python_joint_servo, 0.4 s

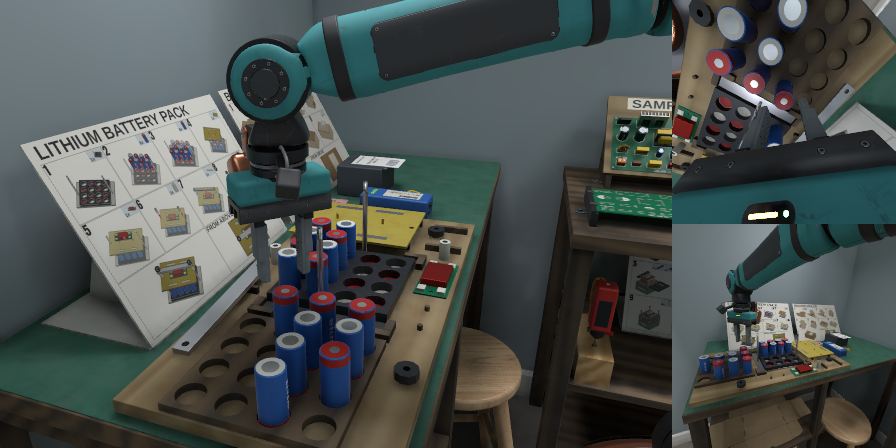R joints -23 0 104 0 77 60, 605 225 925, 0 0 -100, 61 79 0, 40. Camera 289 711 1217, 42 -83 -38, -90 -45 -1
arm.servo_j([-0.394, -0.003, 1.809, -0.005, 1.336, 1.051])
arm.gripper.move(0.040)

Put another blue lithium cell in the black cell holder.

arm.servo_j([-0.393, 0.000, 1.832, -0.002, 1.308, 1.049])
